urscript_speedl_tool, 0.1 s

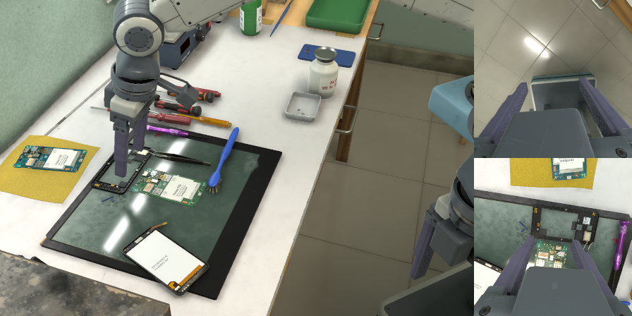R -180 567 654, -19 98 4, 28 2 96, 57. L 236 519 348, 0 100 0, -43 0 90, 80. Camera 1382, 0 66 75, 100 1 0

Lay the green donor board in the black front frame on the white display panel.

speedl(in_tool([-0.170, -0.011, 0.030, -0.06, -0.41, 0.11]), a=5) # right
rq_move(72) # right
speedl(in_tool([0.000, 0.000, 0.000, 0.00, 0.00, 0.00]), a=5) # left
rq_move(0) # left
